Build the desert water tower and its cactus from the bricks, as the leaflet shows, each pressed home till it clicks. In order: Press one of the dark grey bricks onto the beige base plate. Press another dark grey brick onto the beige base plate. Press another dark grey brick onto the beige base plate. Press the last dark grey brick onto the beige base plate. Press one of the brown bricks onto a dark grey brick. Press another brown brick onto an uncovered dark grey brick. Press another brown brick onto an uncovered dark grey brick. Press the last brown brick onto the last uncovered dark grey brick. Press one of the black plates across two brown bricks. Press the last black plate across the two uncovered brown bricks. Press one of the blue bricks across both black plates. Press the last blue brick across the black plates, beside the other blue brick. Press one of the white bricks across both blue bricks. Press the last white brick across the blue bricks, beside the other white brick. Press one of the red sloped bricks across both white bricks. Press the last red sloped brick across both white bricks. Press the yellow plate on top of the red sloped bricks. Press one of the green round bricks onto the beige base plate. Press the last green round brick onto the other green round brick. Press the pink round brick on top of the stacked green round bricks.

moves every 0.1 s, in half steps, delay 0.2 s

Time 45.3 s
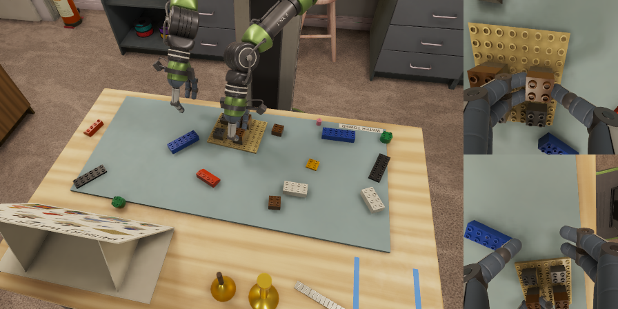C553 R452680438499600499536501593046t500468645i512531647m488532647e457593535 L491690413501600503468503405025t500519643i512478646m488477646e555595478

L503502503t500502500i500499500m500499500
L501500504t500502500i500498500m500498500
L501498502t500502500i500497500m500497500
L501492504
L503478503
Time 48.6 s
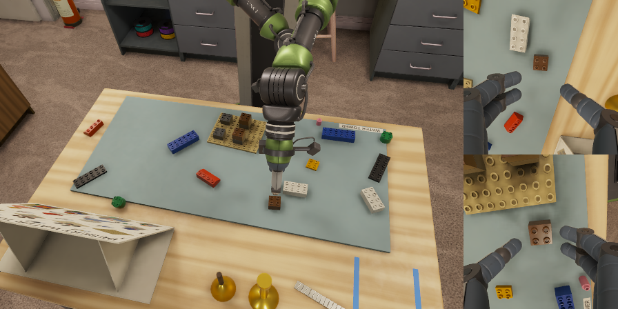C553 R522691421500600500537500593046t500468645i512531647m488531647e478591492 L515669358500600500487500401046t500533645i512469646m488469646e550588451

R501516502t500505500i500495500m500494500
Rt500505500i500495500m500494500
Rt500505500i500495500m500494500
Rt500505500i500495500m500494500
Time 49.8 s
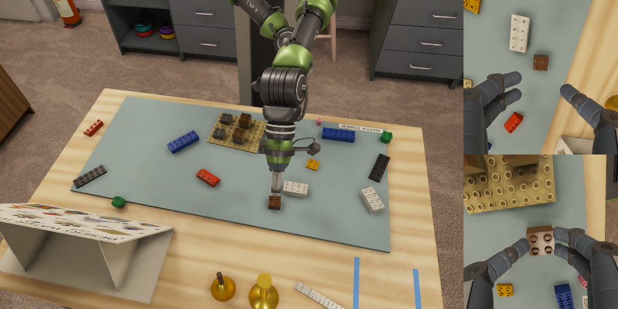C553 R522687421500600500537500593025t500479644i512521646m488521647e476592493 L515669358500600500487500401046t500533645i512469646m488469646e550588451

hold
hold
hold
hold
L499496502
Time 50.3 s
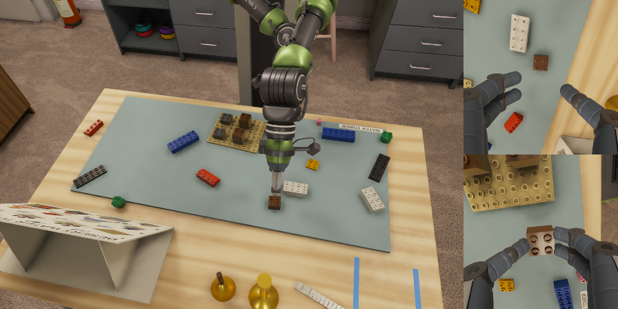C553 R522685421500600500537500593025t500479644i512521646m488521647e475593494 L515669358500600500487500401046t500533645i512469646m488469646e550588451

Re497516503 Le501516502
Re492530509 Le502530506
Re489544512 Le502542508
Re487548512 Le502546508
Re489546512 Le502546506
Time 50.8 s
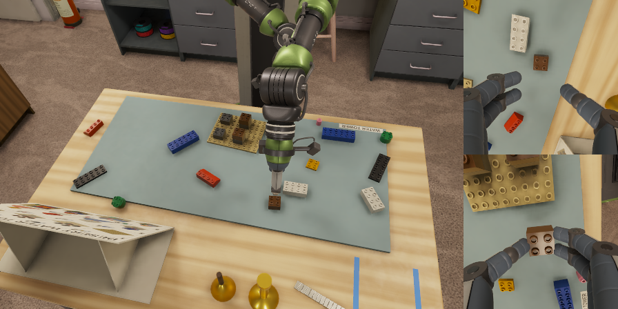C553 R522685421500600500537500593025t500479644i512521646m488521647e474594495 L515669358500600500487500401046t500533645i512469646m488469646e550590452

Re492542509 L501498502e502540506
Re495532506 L501500502e501532502
R501500502
hold
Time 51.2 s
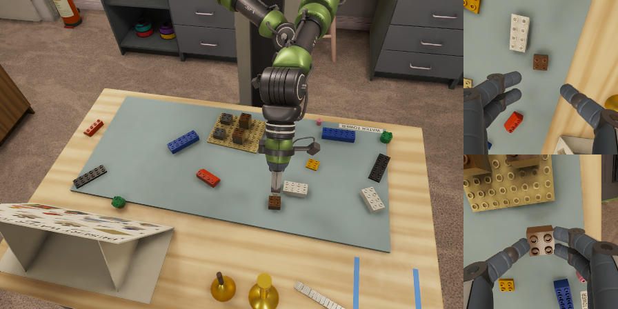C553 R522685421500600500537500593025t500479644i512521646m488521647e472602497 L515669358500600500487500401046t500533645i512469646m488469646e550598453

hold
hold
R485496507
R467492510t500530486i500473488
R435486520502498499500 L499498502
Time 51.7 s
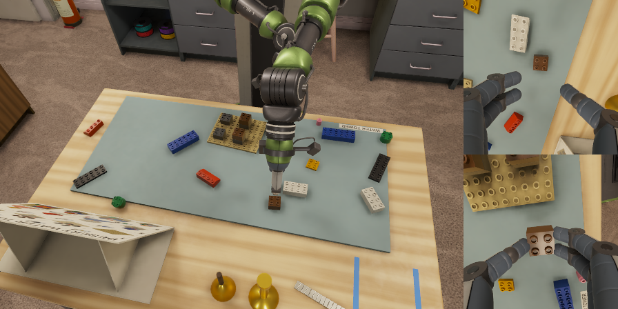C553 R522685421500600500537500593025t500479644i512521646m488521647e472605498 L515669358500600500487500401046t500533645i512469646m488469646e551600454

R408482528
R386480536502496499500
R378482539502496501500
R374488540502496501500
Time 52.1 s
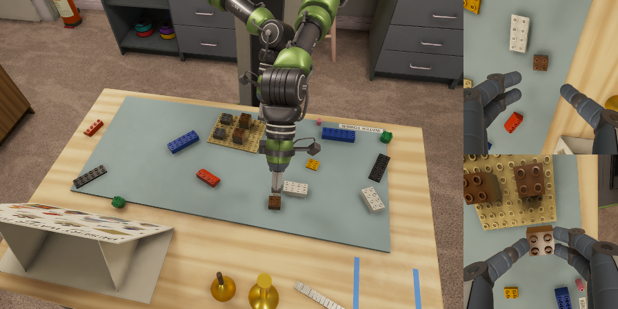C553 R511683424500600501536499593025t500479644i512521646m488521647e466606503 L515669357500600500487500401046t500533645i512469646m488469646e551600454

R380496538504498501500
R395512533
R416524527502498499500
R447530518
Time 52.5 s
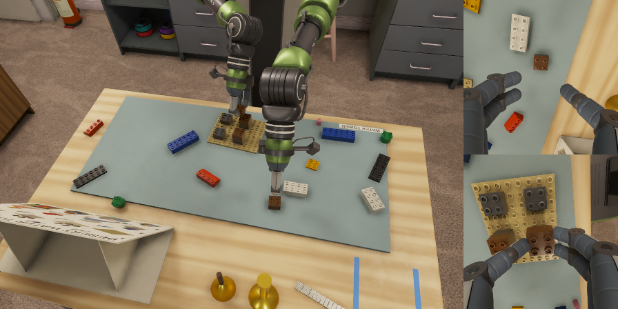C553 R491682431500600503534497594025t500479644i512521646m488521647e455607517 L515669358500600500487500401046t500533645i512469646m488469646e551600454

R472528511
R491520505
hold
hold
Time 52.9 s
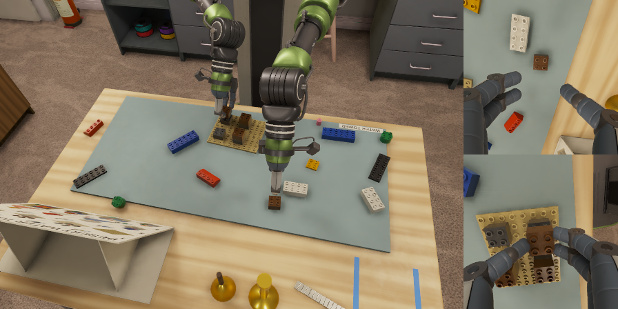C553 R482686434501600504533496594025t500479644i512521646m488521647e452606523 L515669358500600500487500401046t500533645i512469646m488469646e551600454

hold
hold
R500500500501498502500
R502502499
R502506499
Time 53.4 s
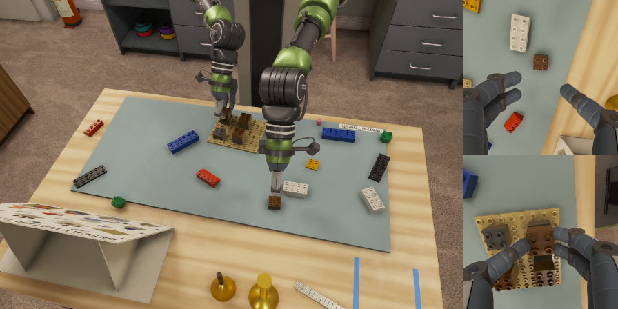C553 R482687434501600504533496594025t500479644i512521646m488521647e453606523 L515669358500600500487500401046t500533645i512469646m488469646e551600454

R502508501
R501506504
R499504504
R501502504
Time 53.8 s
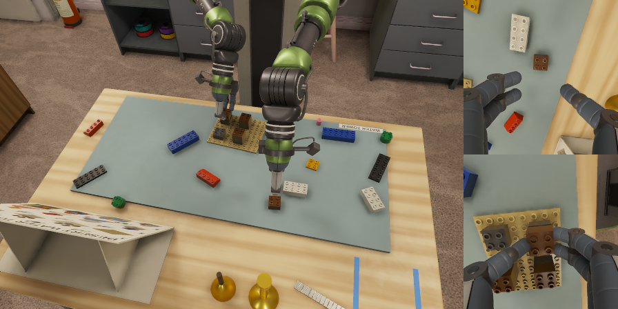C553 R482688433500600504532496595025t500479644i512521646m488521647e453606523 L515669358500600500487500401046t500533645i512469646m488469646e551600454

R503500503
R504500499
R501500498
R497500497
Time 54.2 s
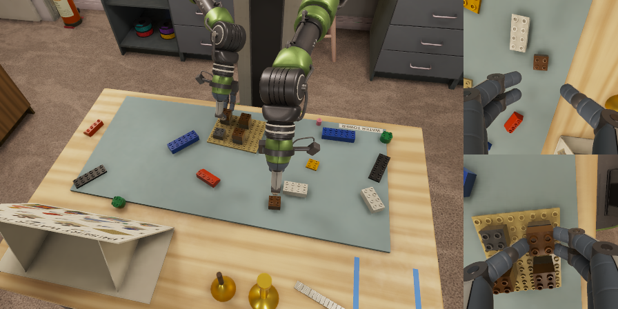C553 R482689434500600504532496595025t500479644i512521646m488521647e453606523 L515669358500600500487500401046t500533645i512469646m488469646e551600454

R496502499t500529487i500472488m500471487
R497508503
R499514504
R499522504
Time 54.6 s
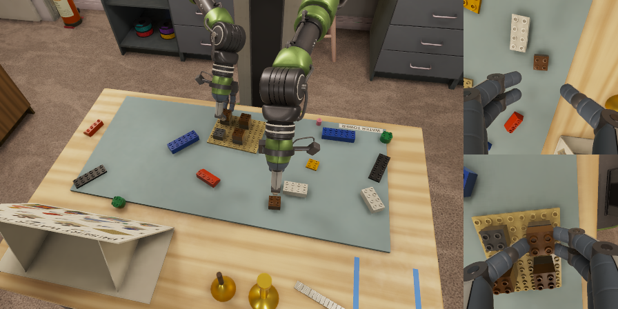C553 R482689433500600504532496595025t500479644i512521646m488521646e453606522 L515669358500600500487500401046t500533645i512469646m488469646e551600454

R501526504
R501522504t500531484i500474489m500473489
hold
hold
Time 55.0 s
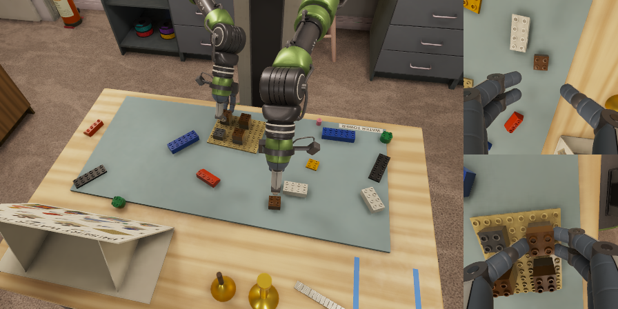C553 R482690433500600504532497595025t500479644i512521646m488521646e453606522 L515668358500600500487500401046t500533645i512469646m488469646e550600454

R499520504502500499500
hold
hold
hold
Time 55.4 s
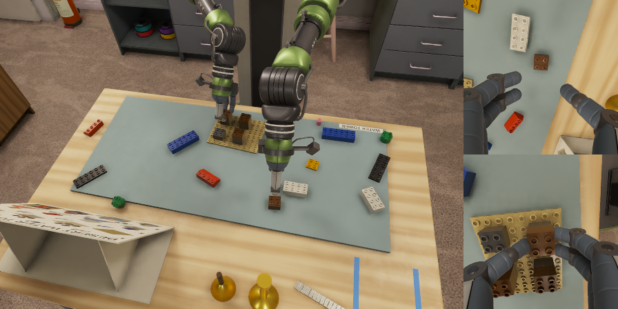C553 R482690433500600504532496595025t500480643i512522646m488522646e453606522 L515669358500600500487500401046t500533645i512469646m488469646e550600453

R502510506t500516494i500486496m500485496 L501510502
R502502506t500501500i500499500m500499500 L501526502
R501500504t500499500i500501500m500501500 L501550502
R501500504t500498500i500503500m500503500 L501568502
R501498504t500498500i500503500m500503500 L501574504
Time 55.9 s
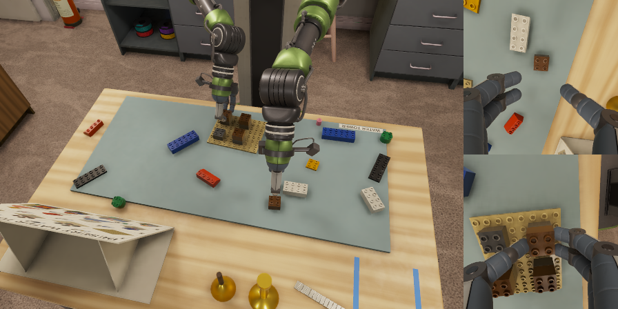C553 R482690433500600505532496595026t500479643i512522646m488522646e453607522 L515670358500600501487501401046t500533645i512469646m488469646e550600453

R501492504i500503500 L499568504498500499500
R501478502t500499500i500502500m500502500 L499552504
R496466501500502500500 L499534502
R479456494500512500500 L501518502
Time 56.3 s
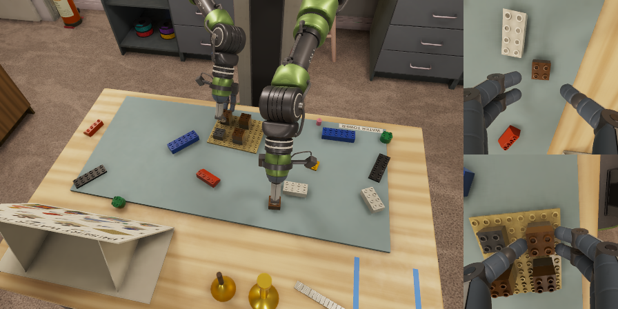C553 R482689433500600505532496595033t500476644i512526646m488525646e453606522 L515683358500600500487500401046t500533645i512469646m488469646e549598450

R456454486498528501500t500499501i500501500m500502500
R423460473498548501500t500497501
R395468463498566501500t500497501i500501500
R375476454498578501500t500497501i500501500
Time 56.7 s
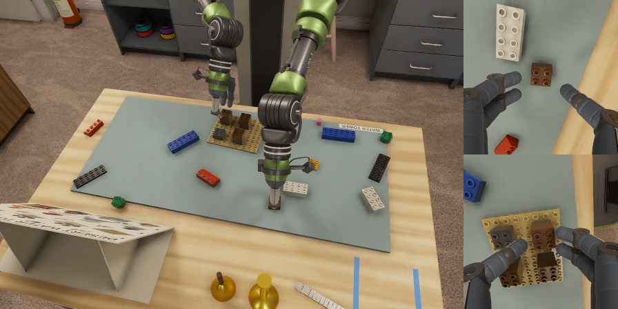C553 R479683432501600504538496592034t500475644i512526646m488526646e453606524 L515687358501600500487500401046t500533645i512469646m488469646e548598449

R367482452499584502500
R364488451499586504500
R364490449499586504500
R364494449497586505500
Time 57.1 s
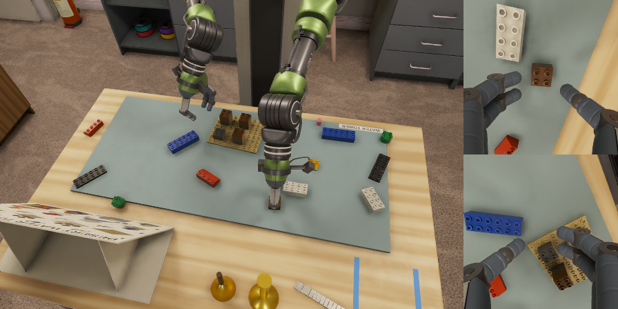C553 R460679425503600503572496570039t500472645i512527646m488528647e456607520 L515687358501600500487500401046t500533645i512469646m488469646e548598449

R364496449497586505500
R364500451499586504500
R367502452499584504500
R379506457501578504500
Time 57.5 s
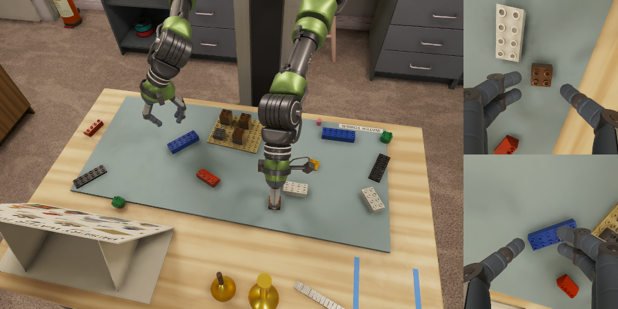C553 R438678417502600501596498527039t500472645i512527646m488528647e457607506 L515687358501600500487500401046t500533645i512469646m488469646e548598449

R397506462501566504500
R423506473501550504500
R449504484501532504500 L501498502
R472502492499518502500
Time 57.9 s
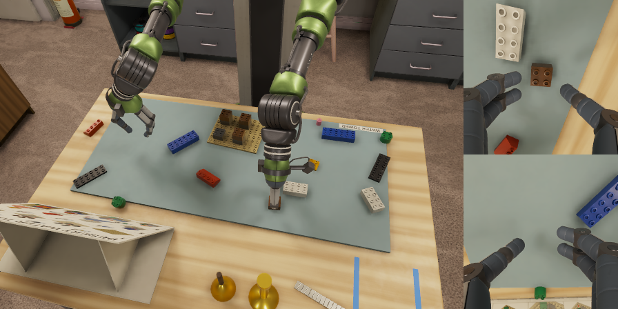C553 R415679409501600501598499478039t500472645i512527646m488528647e450602485 L514687358501600500487500401046t500533645i512469646m488469646e548598449

hold
hold
hold
hold
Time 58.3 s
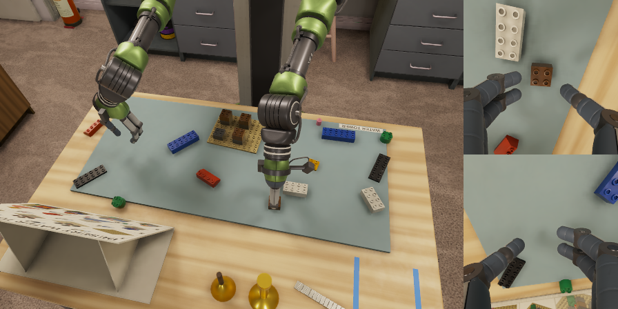C553 R410680407500600500595500468039t500472645i512527646m488528647e449601482 L514687358501600500487500401046t500533645i512469646m488469646e548598449

hold
L502498501
hold
L502498501
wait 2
Rt500497501i500503501m500503501
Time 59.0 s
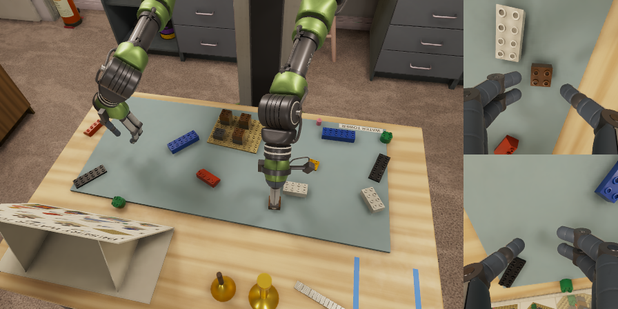C553 R410680407500600500595500467039t500472645i512527646m488528647e449601482 L515687358501600500487500401046t500533645i512469646m488469646e548598449

Rt500486503i500514503m500514503
Rt500473504i500530504m500529504
Rt500460500i500535501m500539500
Rt500468498i500533497
Rt500478496i500522496m500521496
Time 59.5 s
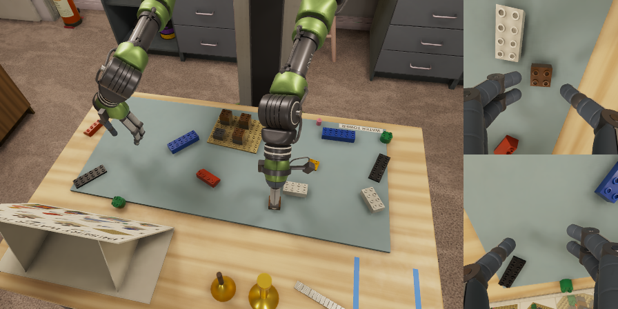C553 R410680407500600500595500467075t500454649i512546650m488546651e449601482 L515687358501600500487500401046t500533645i512469646m488469646e548598449

Ri500512497
hold
hold
L502508501501498502500
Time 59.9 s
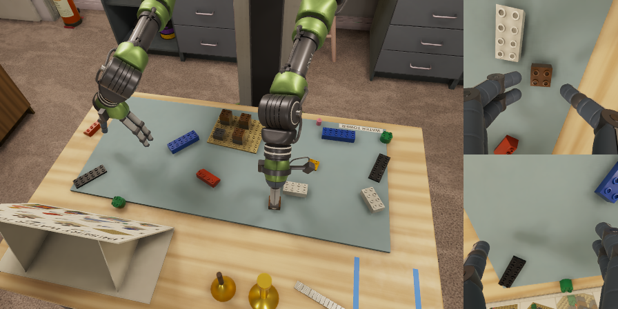C553 R410680407500600500595500467126t500426646i512573647m488573647e449601482 L515687358501600500487500401046t500533645i512469646m488469646e548598449

L502520501
L502536501501498502500
L501544502t500496500i500504500m500503500
L501538502t500495500m500504500
L501526502t500495500i500504500
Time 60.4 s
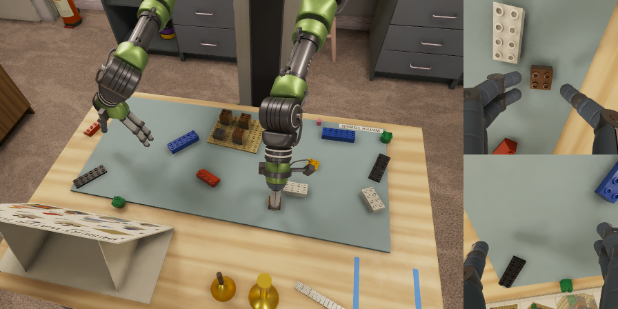C553 R410680407500600500595500467126t500425646i512574646m488573647e449601482 L515691358500600500488500401046t500532645i512469646m488469646e547596446

L501514502t500495500i500504500m500504500
Lt500495500i500504500m500504500
Lt500495500i500504500
Lt500495500i500504500m500504500
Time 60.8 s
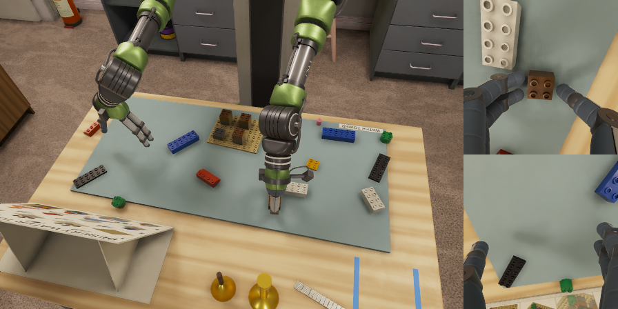C553 R410680407500600500595500467126t500425646i512574646m488573647e449601482 L515696358500600500488500401036t500526645i512474646m488474646e546595443

L502490501t500495500i500504500m500504500
L502480501t500501500i500499500
L502462501t500493498i500505499m500504499
L501448502t500480492i500515495m500513496
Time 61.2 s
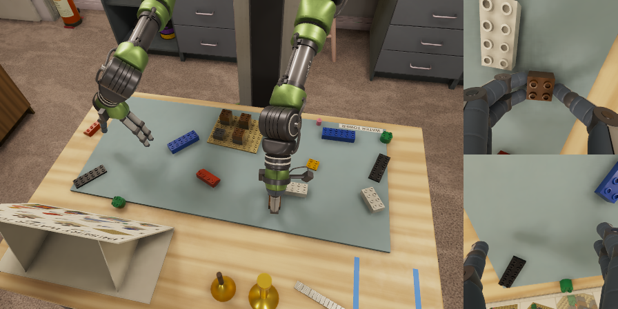C553 R410680407500600500595500467126t500425646i512574646m488573647e449601482 L515695358500600500488500401029t500523646i512476647m488476646e546595443

L501448502t500469484i500524491m500522491
L501460504t500468482i500526489m500525489
L501476502t500469484i500527489m500527489
Lt500471485i500528489
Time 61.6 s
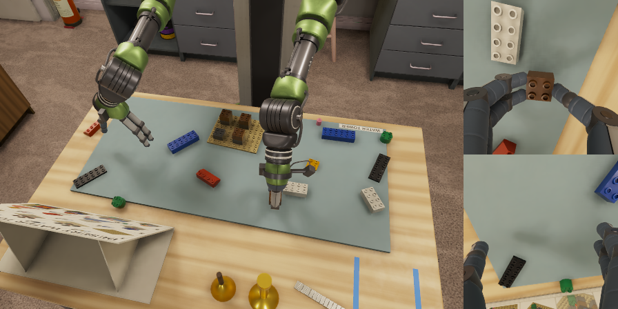C553 R410680407500600500595500467126t500425646i512574646m488573647e449601482 L515689358500600500488500401026t500520644i512477646m488477646e548597448

L501494502
hold
hold
L501498502
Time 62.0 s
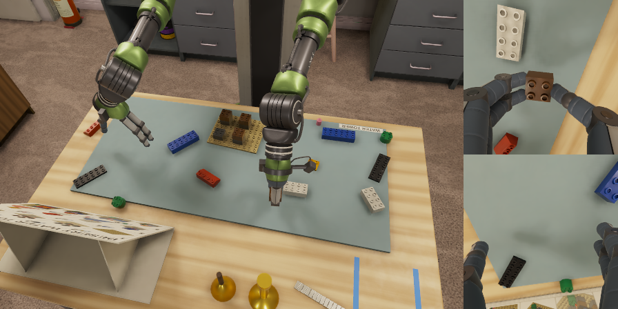C553 R410680407500600500595500467126t500425646i512574646m488573647e449601482 L515686358500600500488500401025t500519644i512477646m488477646e549598450

hold
Re499504496 Le499504498
Re499512498 Le500512500
Re500520500 L501498502e501522504
Re501526502 Le502528506
Re501532502 L501496502e502534508
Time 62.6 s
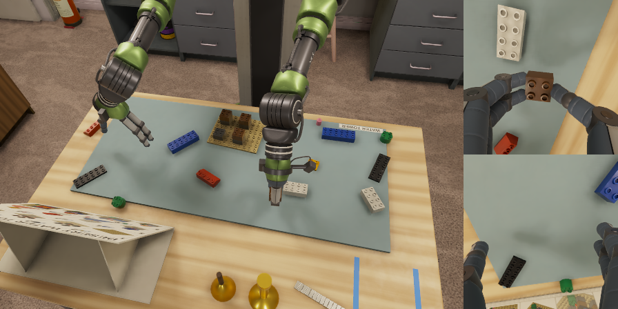C553 R410680407500600500595500467126t500425646i512574646m488573647e449602482 L515686358500600500488500401025t500519644i512477646m488477646e549599450

R501496502e501538504 Le503542510
Re501544504 Le505546509
Re501548502 Le505552509
Re501552502 Le502554508
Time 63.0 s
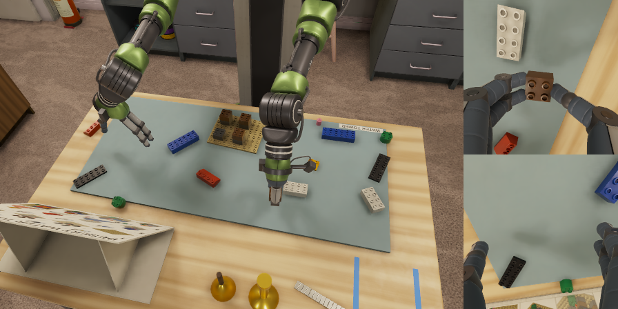C553 R410680407500600500595500467126t500425646i512574646m488573647e449607483 L515686358500600500488500401025t500519644i512477646m488477646e550604452

Re500554500 Le502556508
Re500554500 Le502556506
Re499552498 Le501556504
Re499552496 Le501554502
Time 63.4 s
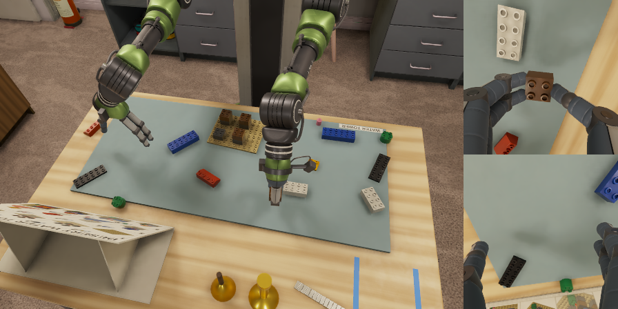C553 R410680407500600500595500467126t500425646i512574646m488573647e449616484 L515686358500600500488500401025t500519644i512477646m488477646e550614454

Re498552494 Le500554500
Re498552494 Lt500472486i500528488m500528488e499554498
Re498552492 Le499554498
Re498552492 Le499552496
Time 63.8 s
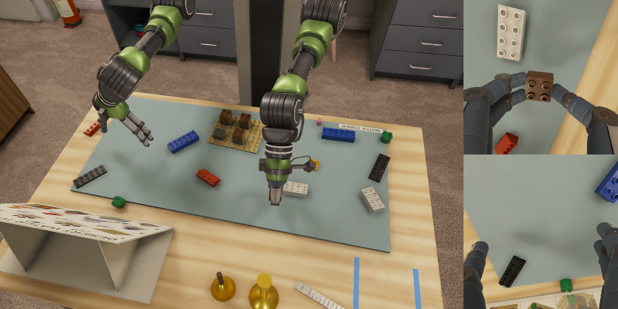C553 R410680407500600500595500467126t500425646i512574646m488573647e450625485 L515686358500600500488500401025t500519644i512477646m488477646e551623455

Re497546490 Le499548496
Re497540490 Le498542494
R502500501e497534490 Le498534494
Re498526492 L501500502e498528494
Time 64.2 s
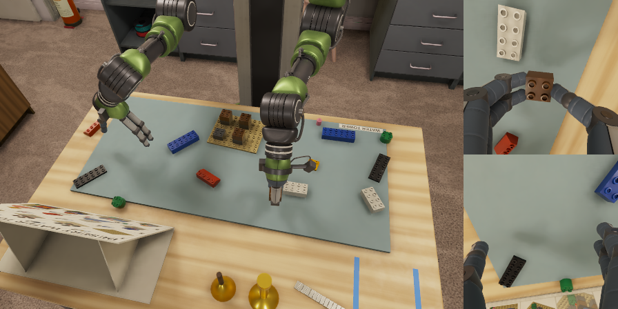C553 R410680407500600500595500467126t500425646i512574646m488573647e449634484 L515686358500600500488500401025t500519644i512477646m488477646e551632455

Le498520494
hold
hold
hold
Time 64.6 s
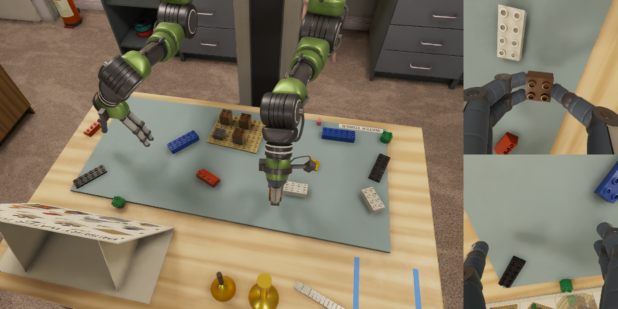C553 R410680407500600500595500467126t500425646i512574646m488573647e449639483 L515686358500600500488500401025t500519644i512477646m488477646e551637455

hold
R493502496500506500500t500506500i500493500m500494500 L492498515
R482506489500514500500t500512500i500488500m500489500 L481494533500502500500
R466510477500526500500i500488500m500489500 L462490561502506499500
R452514466500536500500t500511499i500489499m500490499 L445486588502508499500
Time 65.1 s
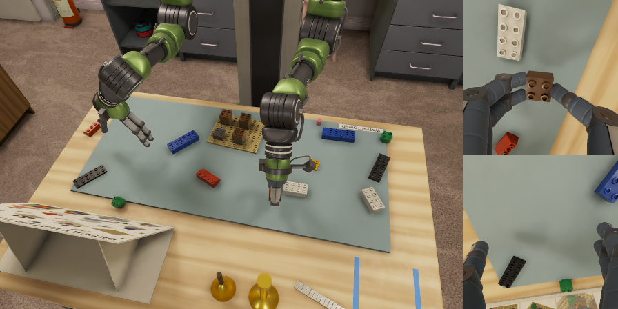C553 R410680407500600500594500467126t500426646i512573647m488572647e449639483 L514685358500600500488500401025t500519644i512477646m488477646e551638455

R444514458500544500500t500511500i500489500m500490500 L432486606502510499500
R438516454500548500500t500511500i500488500m500490500 L426486616504512499500
R436516454500550500500t500512500i500487500m500489500 L425488619504512499500
R436518454500548500500t500511499i500488497m500489500 L424490621504512501500
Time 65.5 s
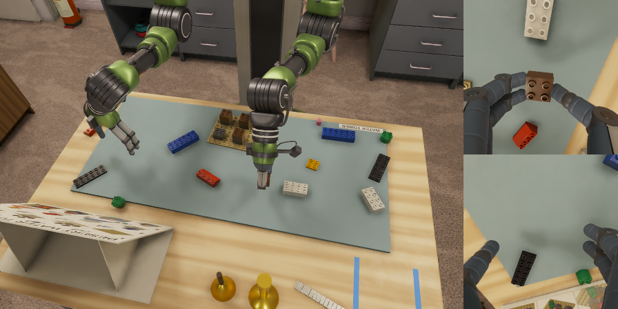C553 R403682401500600500587500450099t500441646i512557646m488558647e445635474 L506684371500600501484501401025t500519644i512477646m488477646e551640462

R444518458500544500500t500511494i500488492m500489496 L424492621504512501500t500472487m500529487
R452518464499538502500t500512489i500487486m500489491 L424494621504512501500
R465514475499528502500t500513485i500488487m500488486 L425498619504512499500
R477510486499520502500t500511489i500496493m500489487 L427504618504512499500
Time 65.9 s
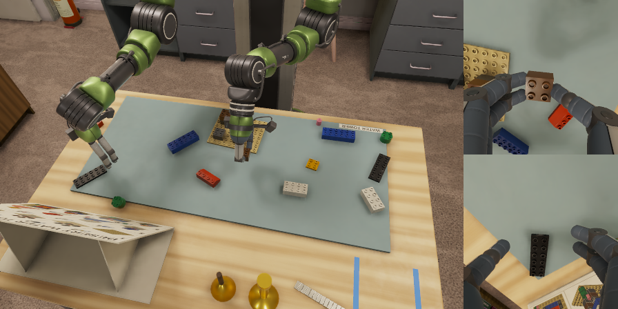C553 R392685394501600501570500428071t500455644i512542644m488545646e436626461 L494682391501600502478502403025t500519644i512477646m488477646e552643472

R488504493t500504493i500497496m500496493 L435510605504510499500
Rt500502497m500497496 L447518587502508501500
Rt500502498i500497498 L465524558502506501500
R502498501t500507497i500495498m500495497 L481526533
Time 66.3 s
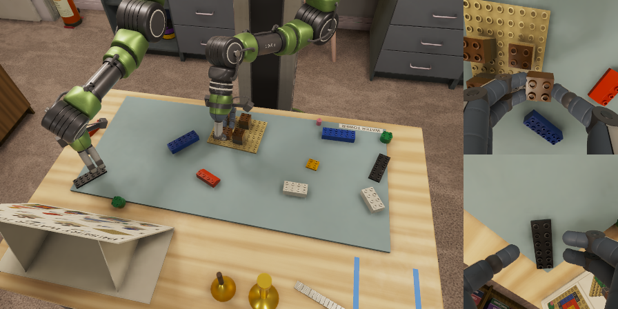C553 R387688390500600500559500419046t500469630i512532632m488531632e432619454 L481682410502600504471504404025t500519644i512477646m488478646e552643477

Rt500501500i500499500m500500499 L494518514
Rt500499501m500499500
Ri500502501m500501501 L501502502
hold
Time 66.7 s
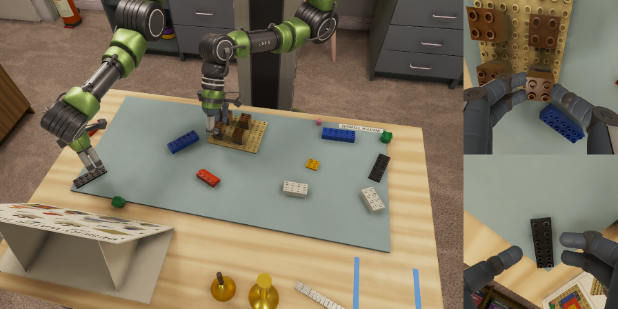C553 R387688390500600500559500419039t500472628i512528630m488529630e432619454 L477687418502600505469505405025t500519644i512477646m488478646e553643479

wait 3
R502498501
hold
hold
L503502503499502502500
L503506503497504505500
L503510503
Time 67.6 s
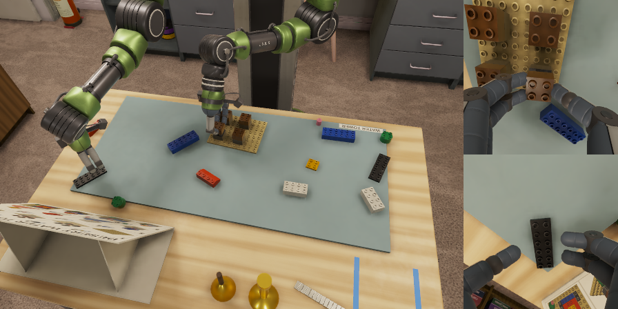C553 R387688390500600500559500419043t500470629i512529631m488530630e432619454 L476687418502600505469505405025t500519644i512477646m488478646e553643479

L503510503
R502498501 L503508503
L506504505
L503502503
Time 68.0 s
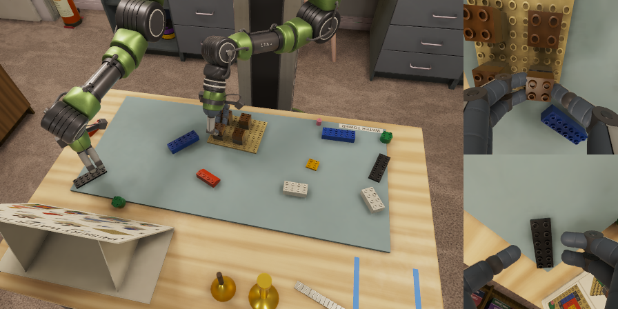C553 R387688390500600500559500419043t500470629i512529631m488530630e432619454 L477689418500600504467503406025t500519644i512477646m488478646e554644480

L499500504
L496500501
L498500499
L501500496
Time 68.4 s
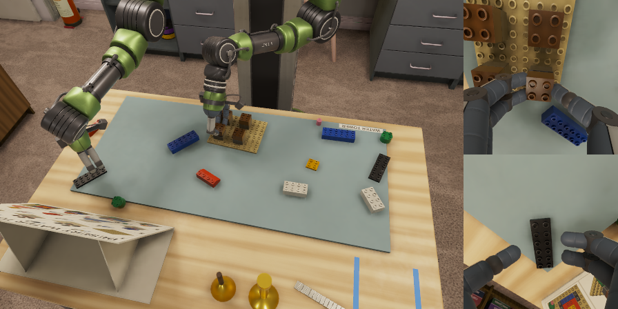C553 R387688390500600500559500419043t500470629i512529631m488530630e432619454 L477689418500600504467503406025t500520644i512477646m488478646e554644480

L505502496
L506508500
L507514504
L506522505
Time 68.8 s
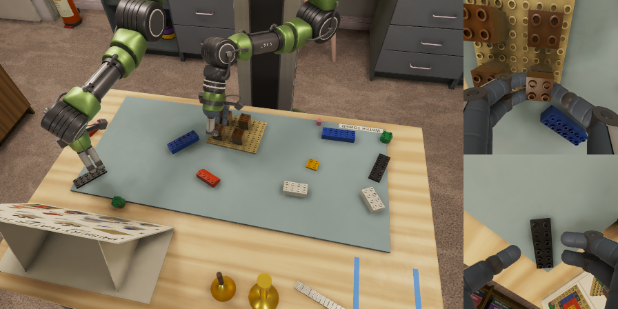C553 R387688390500600500559500419043t500470629i512529631m488530630e432619454 L476689418499600504467504406025t500519644i512477646m488478646e554644479

L503526503
L503524503
Lt500469483i500526490m500525490
R502498499
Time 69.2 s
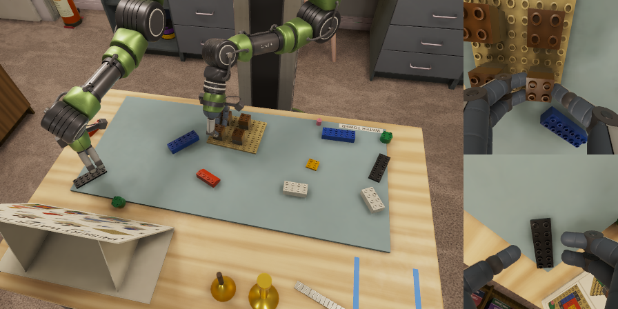C553 R387688390500600500559500419043t500470629i512529631m488530630e432619454 L476690418499600503467503406025t500520644i512478645m488478645e554644480

hold
hold
hold
R494496495 L506510505t500484494i500514497m500514497
